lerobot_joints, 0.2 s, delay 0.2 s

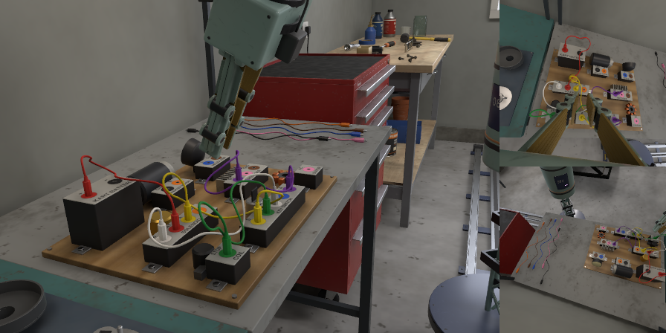R joints -32 56 74 -37 56 92, 929 357 199, 26 -42 -87, -63 -75 18, 22. Torso joints 260. Base. Camera 1008 1031 397, -17 -92 -34, -98 20 -5
{"j1.pos": -31.6, "j2.pos": 56.3, "j3.pos": 73.9, "j4.pos": -36.7, "j5.pos": 55.9, "j6.pos": 91.8, "grip.pos": 12, "t1.pos": 260.0, "forward.pos": 0.0, "left.pos": 0.0, "turn_left.pos": 0.0}

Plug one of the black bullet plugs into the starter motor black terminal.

{"j1.pos": -24.9, "j2.pos": 56.1, "j3.pos": 74.7, "j4.pos": -25.0, "j5.pos": 66.9, "j6.pos": 76.9, "grip.pos": 12, "t1.pos": 259.9, "forward.pos": -0.1, "left.pos": 0.0, "turn_left.pos": 0.0}
